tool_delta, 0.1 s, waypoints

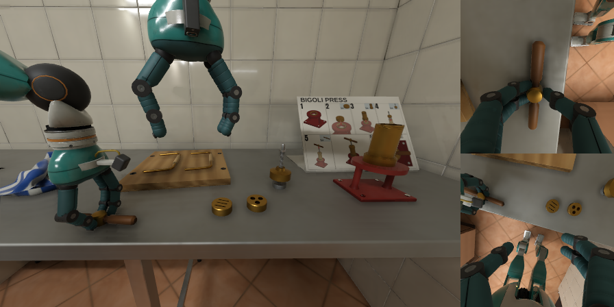R -53 27 227, -1 100 0, 94 1 34, 76, tips 0 -47 145, 12 46 147, -12 46 147. L -265 211 256, -1 100 1, -4 1 -100, 17, tips 0 16 145, 12 -16 147, -12 -18 146. Base. Head 0 17. Camera 229, 0 30 96, 100 0 0

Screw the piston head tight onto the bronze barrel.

R504508499500500493501t500500500i500500500m500501500 L500500488500501499485t500489496i500510497m500509497 B500500500 E500500
